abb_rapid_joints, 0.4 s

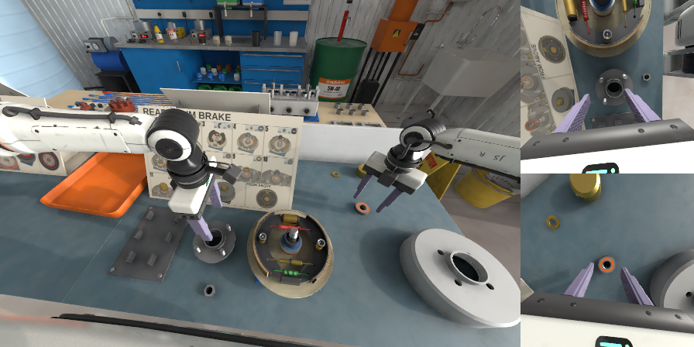R joints 92 50 -107 86 -88 75 -104, 511 -311 56, 0 0 -100, -64 -77 0, 64. L joints 97 46 -99 125 91 -83 -11, 356 157 128, 1 -1 -100, -100 0 -1, 82. Torso joints 369. Base. Head 6 47. Camera 149 9 538, 68 7 -73, 11 -99 0
T_ROB_R: MoveAbsJ [91.5,49.8,-106.5,86.2,-87.9,74.7,-104.3], vmax, fine, tool0;
T_ROB_R: g_MoveTo 64.4;
T_ROB_L: MoveAbsJ [96.7,45.6,-98.9,125.5,91.3,-83.3,-10.6], vmax, fine, tool0;
T_ROB_L: g_MoveTo 82.3;
Set_torso [369.0];
Set_base [0.0,0.0,0.0];
Set_head [6.2,47.0];

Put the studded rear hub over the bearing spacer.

T_ROB_L: MoveAbsJ [94.9,45.2,-100.4,125.4,88.4,-82.6,-10.0], vmax, fine, tool0;
